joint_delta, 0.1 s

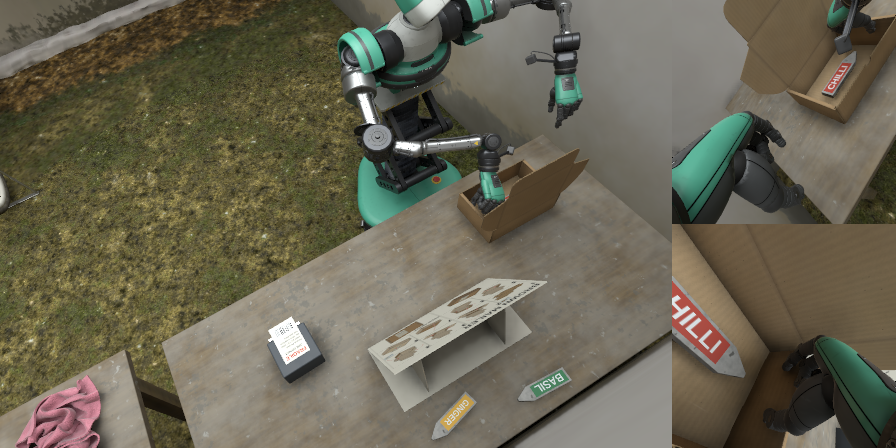R joints 83 22 -83 87 29 -94 53, 605 -102 845, 0 -48 -88, 100 0 0, 36, tips 16 12 125, 16 82 125, 6 43 74, -10 41 66, -21 39 59. L joints 86 81 -69 124 80 -62 19, 485 255 952, 1 2 -100, -90 43 0, 36, tips 15 -12 124, 15 -82 126, 7 -44 74, -10 -41 66, -21 -39 60. Torso joints 200. Base. Camera 1143 -727 2049, -52 15 -84, 46 88 -13

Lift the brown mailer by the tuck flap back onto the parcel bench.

R488595514561502524476499t499501500i499500501m500500500r500500499l501500500 L500500500500499499501501i500500500m500500500l500500500
